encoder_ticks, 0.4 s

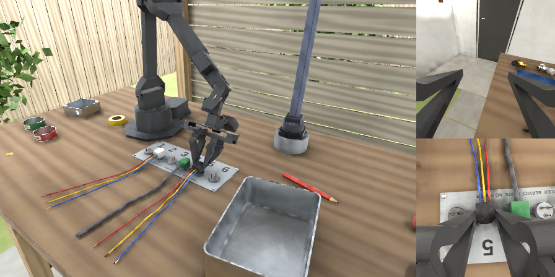R joints 72 8 125 144 -51 107, 247 -187 879, 44 -11 -89, -19 -98 2, 25. L joints -91 -33 161 79 77 57, 253 611 1021, 95 8 -29, 9 -99 4, 66. Camera 793 104 1273, -80 -39 -46, -43 90 -1
2869,2141,3471,3690,1473,3260,25,1014,1674,3875,2946,2924,2693,66

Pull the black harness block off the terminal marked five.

2897,2125,3499,3613,1482,3358,15,1014,1674,3875,2946,2924,2693,66
